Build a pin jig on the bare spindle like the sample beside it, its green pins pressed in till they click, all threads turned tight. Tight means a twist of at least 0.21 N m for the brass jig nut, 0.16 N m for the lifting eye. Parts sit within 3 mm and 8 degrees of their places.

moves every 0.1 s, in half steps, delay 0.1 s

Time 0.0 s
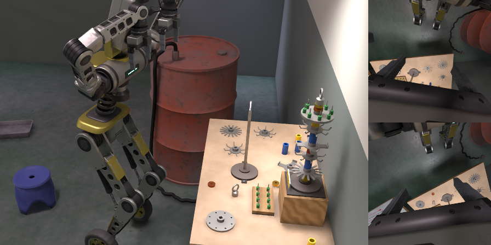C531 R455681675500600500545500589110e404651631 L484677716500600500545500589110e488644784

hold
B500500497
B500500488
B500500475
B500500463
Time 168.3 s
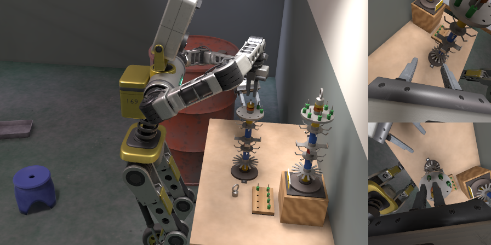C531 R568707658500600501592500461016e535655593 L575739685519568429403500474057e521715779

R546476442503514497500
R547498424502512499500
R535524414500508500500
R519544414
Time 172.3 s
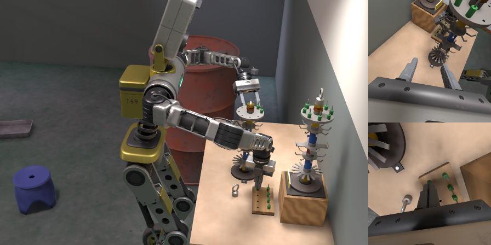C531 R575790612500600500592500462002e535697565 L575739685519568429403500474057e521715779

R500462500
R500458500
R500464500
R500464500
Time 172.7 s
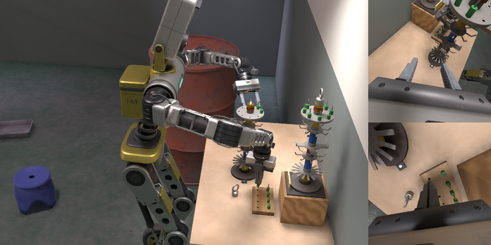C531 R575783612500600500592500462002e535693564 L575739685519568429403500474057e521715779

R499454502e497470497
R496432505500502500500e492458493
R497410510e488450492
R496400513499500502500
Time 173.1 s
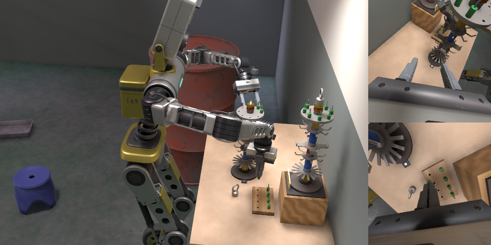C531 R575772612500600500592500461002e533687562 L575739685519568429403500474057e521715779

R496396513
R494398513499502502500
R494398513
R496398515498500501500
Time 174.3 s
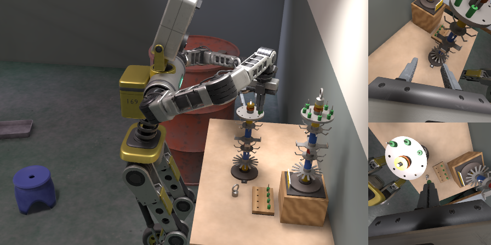C531 R572706630499600499592500461002e529657573 L575739685519568430403500474057e521716779

R505506533
R504526516
R501534502502500499500
R501540498
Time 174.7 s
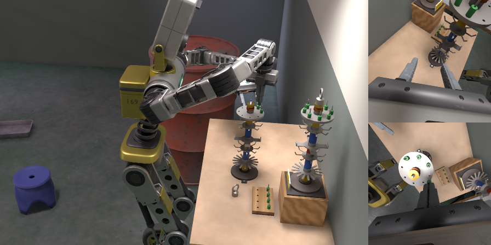C531 R573705638499600499592500461002e531655580 L575739685519568429403500474057e521716779

R501542498
R500526500
R500508500
hold
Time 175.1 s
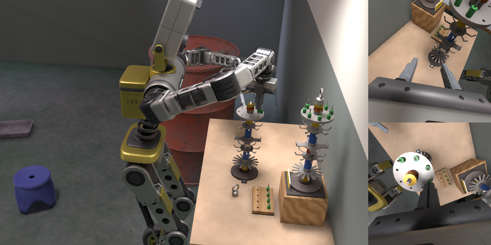C531 R573712638500600500592500461002e532658578 L575739685519568429403500474057e521716779

hold
R500512500
R500522500
R500526500
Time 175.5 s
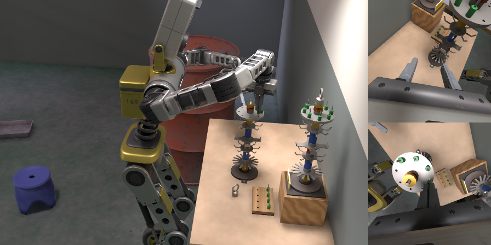C531 R573714638500600500592500461002e532659578 L575739685519568429403500474057e521716779

R500524500
R500528500
R500534500
R500532500
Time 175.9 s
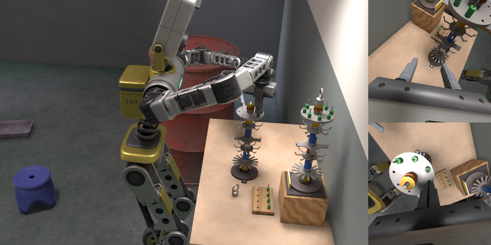C531 R573717638501600501592499461002e533660578 L574739685519568429403500474057e521715779

R500524500
R500514500
R500504500
R500502500
hold
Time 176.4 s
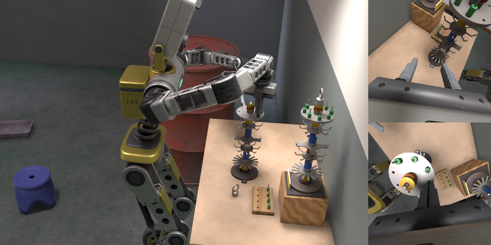C531 R573717638500600501592500461002e533660578 L575739685519568430403500474057e521716779

hold
hold
R500500500498500499514
hold
R500500500
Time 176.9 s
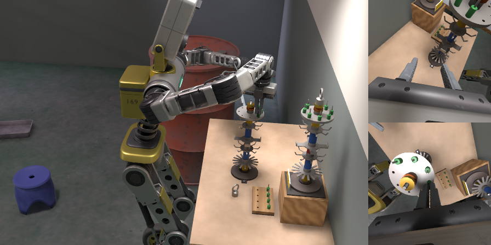C531 R573717638500600500592500461016e533660578 L575739685519568429403500474057e521716779

hold
R500498500
R500480500
R500462500
R500458500
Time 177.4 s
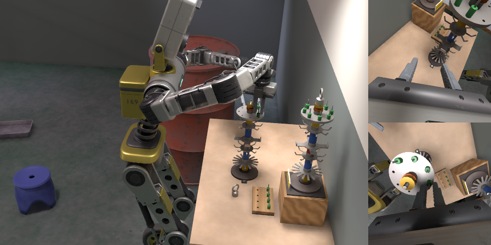C531 R573716638500600500592500461016e533660578 L575739685519568429403500474057e521716779

R500462500
R500470494502502501500
R503482482502506499500e489488488
R510506457506516495500
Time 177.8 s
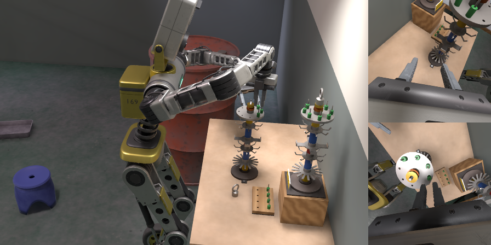C531 R573707638500600500592500461016e531657578 L575739685519568429403500474057e521716779

R514530435508524494500
R516546423509528492500
R514554423509530490500
R511562432509532490500
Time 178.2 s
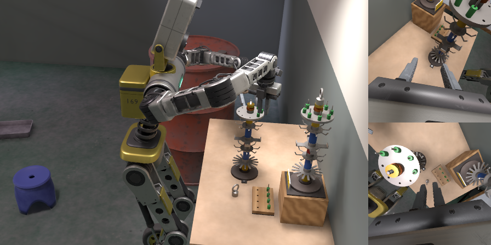C531 R576712625505600505584498446016e527659567 L575739685519568429403500474057e521715779

R508572442509532490500
R506582450510530488500
R503588455510530486500e468536453
R501590459510528486500e470536460
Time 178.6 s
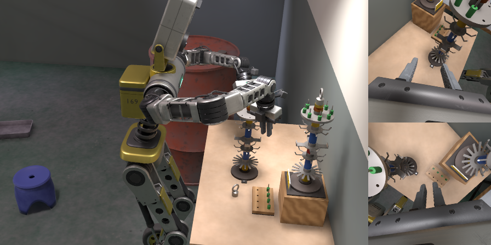C531 R578728612515598510569497427016e520668554 L575739685519568429403500474057e521715779

R503590459510528486500e473542463
R501590461511528484500e474542468
R500588463511528484500
R500586465511528482500
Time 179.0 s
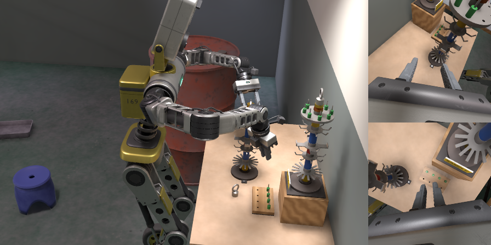C531 R578748602529595513551497414016e514677546 L575739685519568429403500474057e521715779

R502586465511528482500
R501584467509524482500
R504580470507520483500
R507564483505514491500
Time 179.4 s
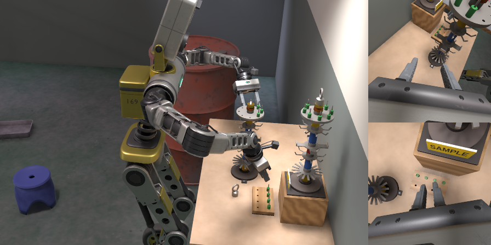C531 R578768595543589514532499405016e509688540 L575739685519568429403500474057e521715779

R508546494501506496500
R506524500501502498500
hold
hold
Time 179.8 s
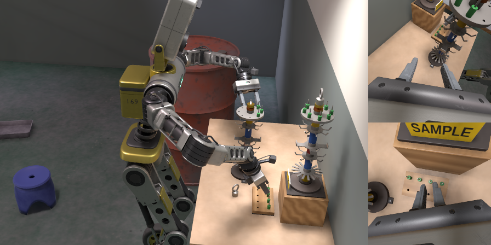C531 R580779593548587513525500403016e510695541 L575739685519568430403500474057e521715779

R513508504e516496509
R527520506
R527530506
R519536506
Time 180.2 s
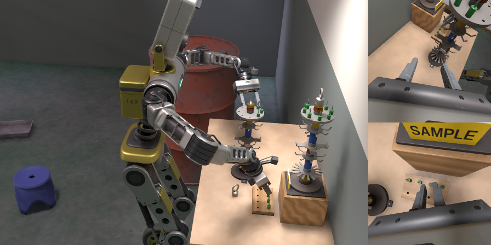C531 R583781593548587513525500403016e513695543 L575739685519568430403500474057e521715779

R512532503
R504526501
R500516500
hold
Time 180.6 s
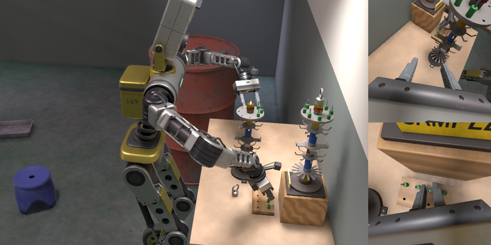C531 R585788594548587513525500403016e516699545 L575739685519568429403500474057e521715779

hold
R500500500500500500484
hold
hold
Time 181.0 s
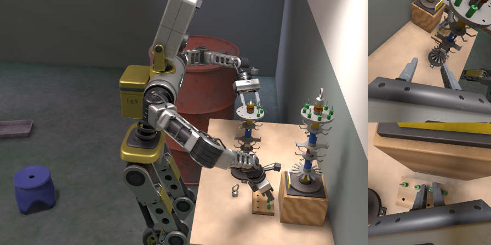C531 R585788594548587513525500403003e517700545 L575739685519568429403500474057e521715779

hold
hold
hold
R500480500
R500462500
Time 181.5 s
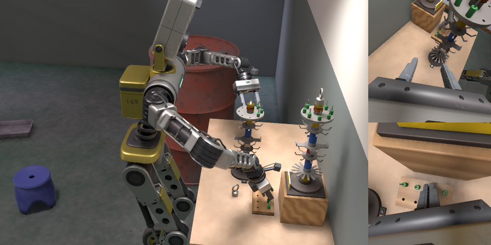C531 R585788594548587513525500403002e517700545 L575739685519568429403500474057e521715779

R500460500e495470494
R500464500
R499464502
R496458505
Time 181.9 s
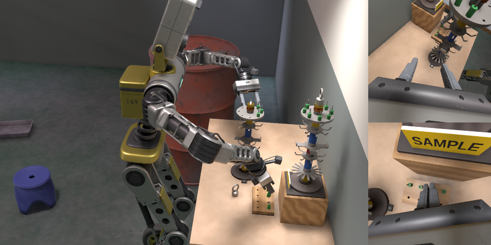C531 R585779594548587513525500403002e515695544 L575739685519568429403500474057e521716779

R487438517
R480420527499498502500
R475412535e488454497
R473408536499498504500e490452499
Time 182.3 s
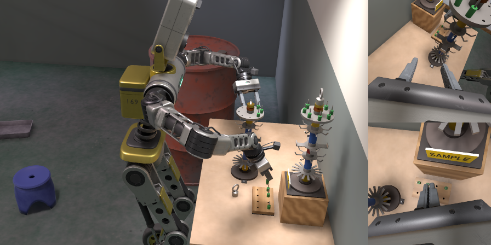C531 R582764599548587513526500403002e512689542 L575739685519568429403500474057e521716779

R473408536499498504500e491454502
R473408536499498504500e493456504
R472408538e495456509
R472410538499498502500e497456512
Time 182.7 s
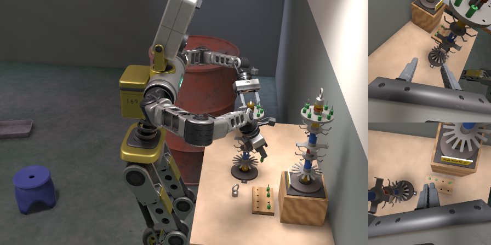C531 R576744607546588513527500404002e510679543 L575739685519568429403500474057e521715779

R474410538499498502500e498454514
R475410543499498504500
R478412548
R478416554
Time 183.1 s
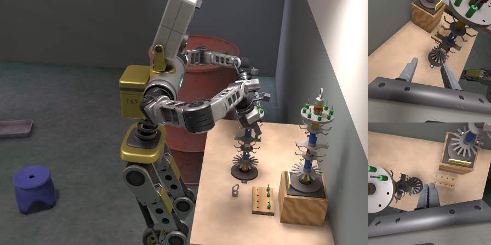C531 R570723616544589513529500404002e510668546 L575739685519568429403500474057e521715779

R481420559
R482422563500498500500e515444548
R482426570
R485430575
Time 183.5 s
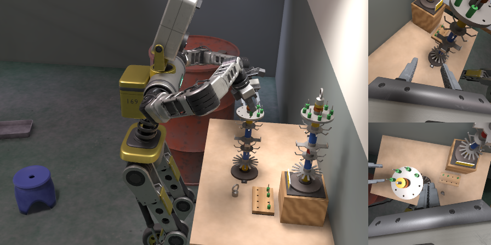C531 R565705629544589513529499404002e513657554 L575739685519568430403500474057e521715779

R487442580502498499500
R488462586502494499500
R491496589502490494500
R495526584502488492500e527486558
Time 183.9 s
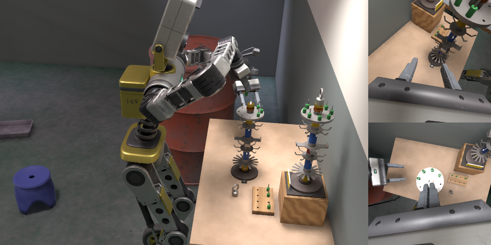C531 R562695648544588515532500405002e518647568 L575739685519568430403500474057e521715779

R497538555504490495500e520496537
R497538524
R498536506
R500534500500498500500
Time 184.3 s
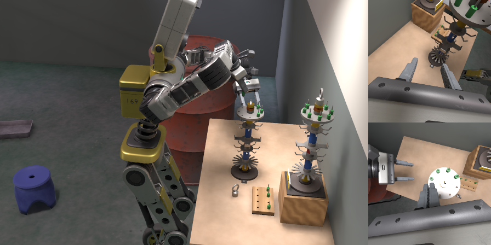C531 R561703658546587519537500407002e523646577 L575739685519568429403500474057e521715779

R500540500
R500540500
R500526500
hold
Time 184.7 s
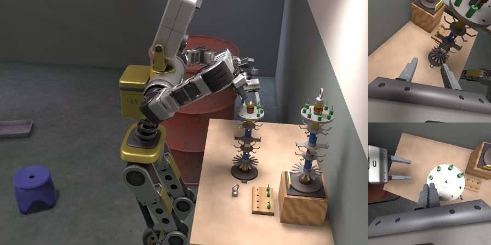C531 R561711658546587519538500408002e525649578 L575739685519568429403500474057e521715779

hold
hold
R502510501
R502520501
R502524501
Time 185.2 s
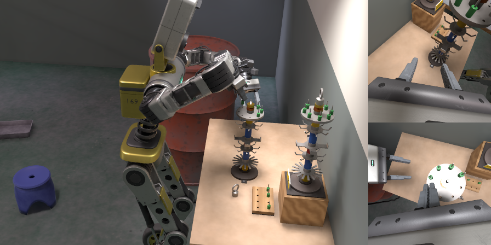C531 R561712658546587519538500408002e526649578 L575739685519568429403500474057e521715779

R502524501
R502526501
R504532501
R506530502
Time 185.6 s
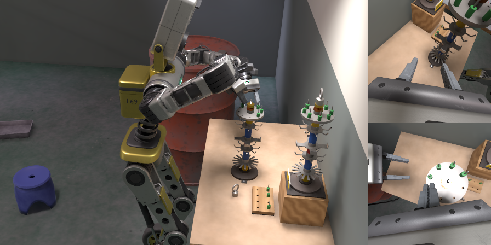C531 R562715658547586519538500408002e527650578 L574738685519568430403500474057e521715779

R504522501499500502500
R502512501
R500502500e496494501
R500500500
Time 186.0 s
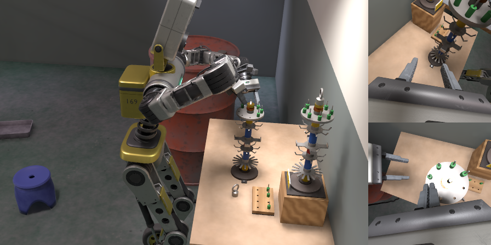C531 R562716658547586519538500407002e527651578 L574739685519568430403500474057e520715779

R500498500
hold
hold
R500498500500500500514
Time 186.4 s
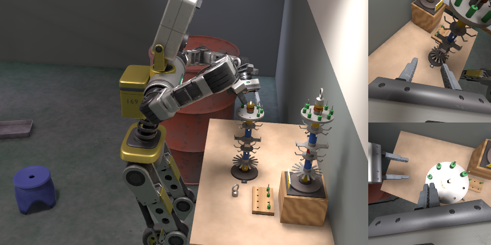C531 R562716658546587519538500408002e527650578 L575739685519568429403500474057e521715779

hold
hold
hold
R500490500
R498470499
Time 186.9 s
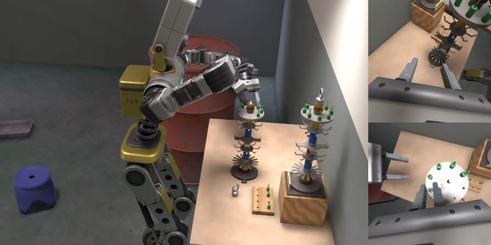C531 R562716658546587519538500408016e527650578 L575739685519568429403500474057e521715779

R500458500
R500458500
R502464494
R503466484501502498500
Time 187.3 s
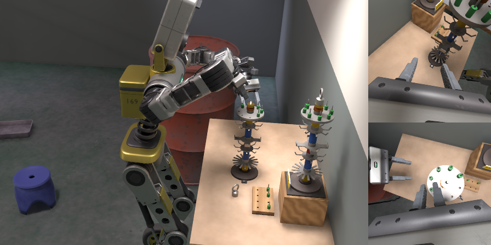C531 R562708658546587519538500407016e524648577 L575739685519568429403500474057e521715779

R509470461501506496500
R515476425502508494500
R515498404501510496500e456522421
R510526401501510498500e460532424
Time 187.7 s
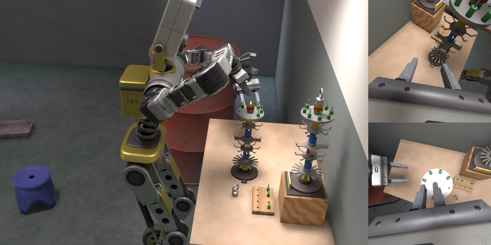C531 R564701649549585518535500406016e519648569 L575739685519568429403500474057e521715779

R508548407500508500500e464542429
R507564412499508504500
R506576421499508504500
R508580427498508501500
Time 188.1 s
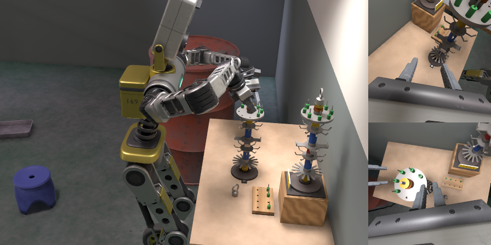C531 R566711628550585515528500404016e511657553 L575739685519568429403500474057e521715779

R513584433498506501500
R516588438499506502500e484550468
R517590440499506502500e485546473
R517588440500506500500e486548477
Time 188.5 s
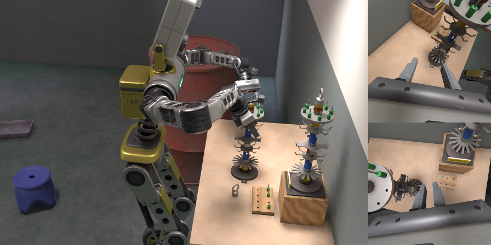C531 R568730613549586512523500403016e507669544 L575739685519568429403500474057e521715779

R517588440500508500500e487550480
R517588440500508500500e488544484
R517588442500506500500e486550483
R517588442500506500500e487558486
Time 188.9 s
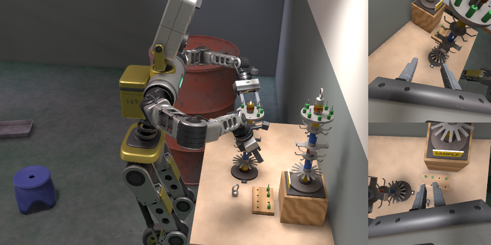C531 R572750599550586509518500402016e504680539 L575739685519568430403500474057e521716779

R517588442500506500500e494546492 Le499494502
R517588447500506500500e502540499
R516578461e506540500
R512560479500502500500e511536505
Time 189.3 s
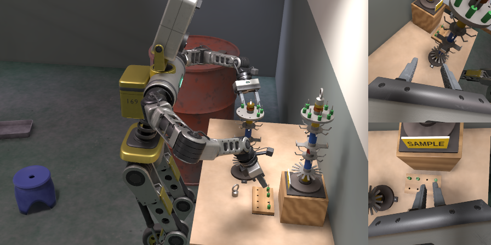C531 R576769587550586507514500401016e503690537 L575739685519568429403500474057e521715779

R510536493e512520508
R504516499e507510504
hold
hold
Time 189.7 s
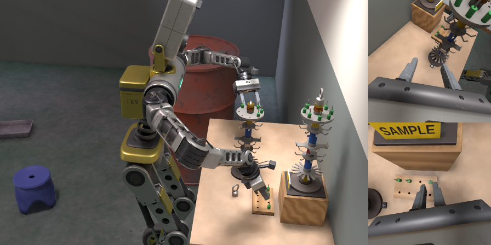C531 R578778584550587507513500401016e505696538 L575738685519568429403500474057e521715779

hold
hold
R514508502
R528520504
R528530504
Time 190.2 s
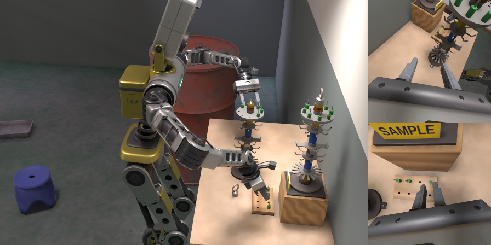C531 R579779584550586507513500401016e506696538 L575739685519568429403500474057e521715779

R520536504
R510534501
R504526501
R500514500
